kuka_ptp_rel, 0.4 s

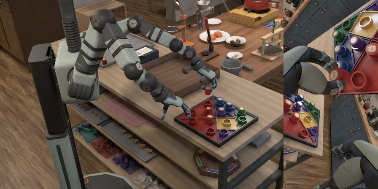R joints 157 -4 -49 126 -42 -5 -23, 433 -359 203, 0 0 -100, 100 0 0, 81, tips 13 -10 103, 18 89 104, 3 90 105, -11 90 102. L joints 115 -10 35 58 21 -18 -25, 652 -49 112, 0 0 -100, -90 44 0, 23, tips 12 -20 105, 20 -56 105, 5 -56 105, -8 -36 47. Torso joints 736. Base. Camera 244 -1502 1039, 5 85 -53, 99 -11 -9

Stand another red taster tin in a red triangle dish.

L: PTP_REL {A1 -2.62, A2 -0.26, A3 -0.38, A4 -0.09, A5 -1.12, A6 2.69, A7 0.25}
L: GRIP(8.1)
